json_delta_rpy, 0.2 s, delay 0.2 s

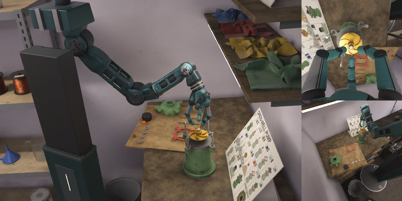R 210 -497 267, -5 4 -100, 26 97 2, 33, tips 0 -24 152, 22 13 153, -21 12 152. Base. Camera -928 -946 1041, 75 46 -47, 48 -87 -8

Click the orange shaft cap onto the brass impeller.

{"arm": {"position": {"x": 9.7, "y": 18.0, "z": 6.9}, "rotation": {"roll": 0.0, "pitch": 0.0, "yaw": 2.1}}}
